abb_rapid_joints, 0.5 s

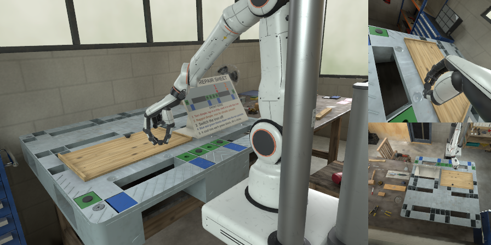R joints 7 -2 127 38 41 -93, 542 54 1053, 3 0 -100, 78 63 2, 22, tips 21 44 176, 33 87 177, 9 87 178, -14 61 80, -31 59 72. Torso joints 573. Base. Camera -250 589 1396, 73 -62 -28, -66 -75 -6
MoveAbsJ [7.0,-1.5,126.9,37.7,41.3,-92.5], vmax, fine, tool0;
g_MoveTo 21.7;
Set_thumb [20.9,43.9,176.0];
Set_index [33.3,86.6,177.5];
Set_middle [8.9,87.3,177.9];
Set_ring [-14.2,61.2,79.8];
Set_little [-30.9,59.4,72.4];
Set_torso [572.7];
Set_base [0.0,0.0,0.0];

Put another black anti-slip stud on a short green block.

MoveAbsJ [19.9,-5.3,135.0,36.9,52.6,-114.6], vmax, fine, tool0;
g_MoveTo 7.1;
Set_thumb [21.4,54.9,173.1];
Set_index [32.4,81.2,175.9];
Set_middle [8.7,81.5,175.9];
Set_ring [-14.4,61.6,79.4];
Set_little [-30.2,58.9,72.8];
Set_base [0.1,-0.1,0.0];
